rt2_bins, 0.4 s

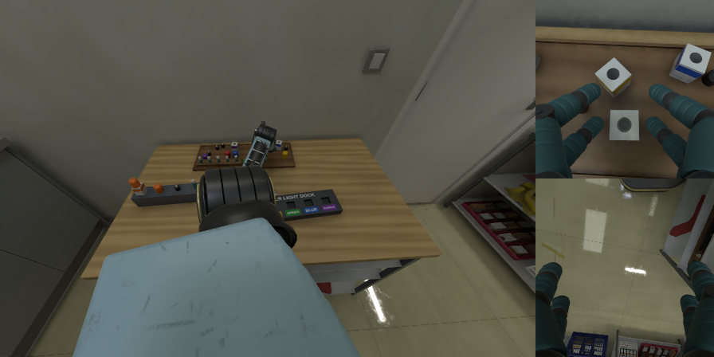R 411 -181 273, 0 0 -100, 0 100 0, 112, tips 19 -66 131, 19 66 131, -19 66 131, -19 -66 131. L 248 768 68, 11 63 -77, 98 -18 0, 43, tips 19 30 131, 19 -30 131, -19 -29 131, -19 30 131. Base. Head 74 47. Camera 74 78 617, 18 65 -74, 96 -27 0

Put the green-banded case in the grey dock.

0 128 128 128 128 128 128 0 128 128 128 128 128 128 128 128 128 128 128 128 128 128 123 128 128 128 155 128 128 128 128 128 128 128 128 128 128 128 128 128 128 128 128 128
